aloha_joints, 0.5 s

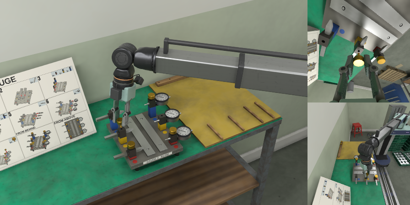R joints 40 92 227 227 13 -88 -72, 795 -560 147, 21 12 -97, -52 85 0, 25. Torso joints 702. Base. Camera 1103 341 926, -35 -72 -60, -89 45 -3
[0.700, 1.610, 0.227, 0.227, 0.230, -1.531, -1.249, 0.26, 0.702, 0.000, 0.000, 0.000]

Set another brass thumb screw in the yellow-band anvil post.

[0.701, 1.596, 0.226, 0.226, 0.230, -1.519, -1.252, 0.00, 0.702, 0.000, 0.000, 0.000]
